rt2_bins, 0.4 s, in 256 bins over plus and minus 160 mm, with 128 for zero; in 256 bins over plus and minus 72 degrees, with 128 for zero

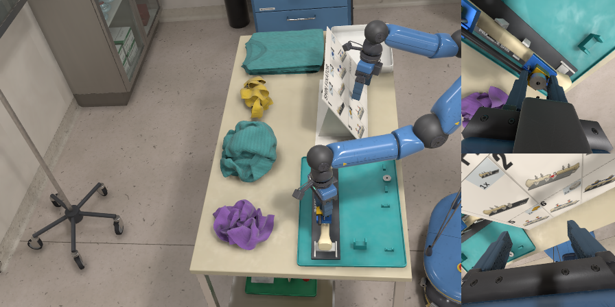R 526 27 218, 18 14 -97, -12 -98 -16, 94. L 542 493 129, 0 0 -100, -69 72 0, 36. Base. Camera 216 1498 1504, 36 -60 -71, -92 -36 -17

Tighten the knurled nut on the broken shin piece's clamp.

0 128 128 128 128 128 128 0 128 127 129 128 128 168 159 128 128 128
